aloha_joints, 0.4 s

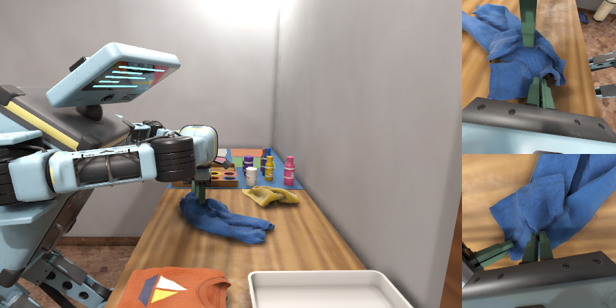R joints 130 -4 -94 84 -84 81 -96, 454 127 69, 0 10 -99, 6 -99 -10, 6. L joints 110 76 -90 120 125 -50 -70, 423 213 42, 0 -77 -64, -100 6 -7, 2. Torso joints 305. Base. Camera 513 -883 455, 4 98 -22, 100 -3 2
[1.915, 1.318, -1.566, 2.098, 2.179, -0.867, -1.222, 0.02, 2.261, -0.070, -1.635, 1.463, -1.461, 1.410, -1.677, 0.06, 0.305, 0.000, 0.000, 0.000]

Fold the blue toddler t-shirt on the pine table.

[1.916, 1.319, -1.566, 2.098, 2.177, -0.868, -1.220, 0.00, 2.260, -0.051, -1.632, 1.480, -1.458, 1.404, -1.615, 0.06, 0.305, 0.000, 0.000, 0.000]
